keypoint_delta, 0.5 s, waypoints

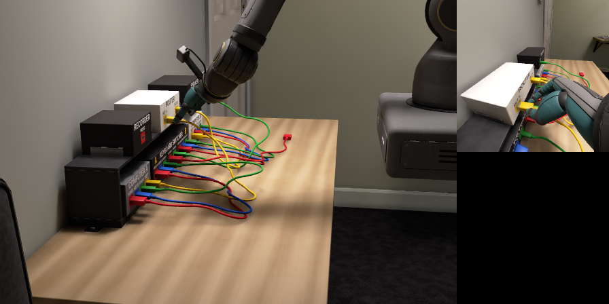R -105 275 1213, -71 69 13, 24 7 97, 0, tips 8 32 102, 13 52 106, 6 38 53. Base. Camera 1165, 0 28 96, 100 1 0

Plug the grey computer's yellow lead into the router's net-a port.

R489500496499498493500498502t508527486i507466482m500500500 B500500500
